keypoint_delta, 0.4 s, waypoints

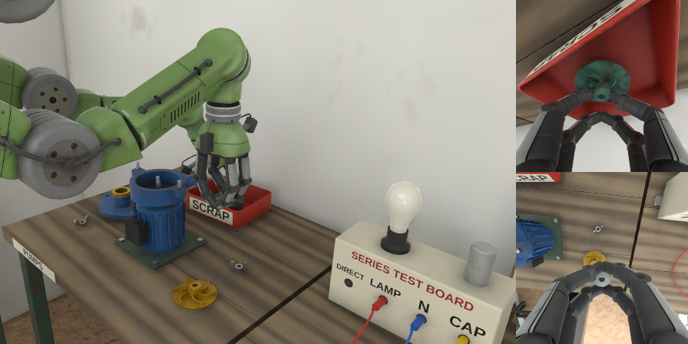R -50 374 754, 0 100 0, 82 0 -57, 0, tips 19 -3 146, 18 6 147, -18 5 146, -18 -4 146. L -46 516 1104, 45 88 19, -38 0 92, 16, tips 18 16 146, 18 -17 146, -18 -4 145, -18 4 145. Base. Camera 576, 1 39 92, 100 -4 0

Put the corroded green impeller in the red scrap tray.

R500500500496501502504501497t499525484i500462472m500464474r500536474 L500522500504500485493500513t501464477i501550462m500543461r500457461 B500500500
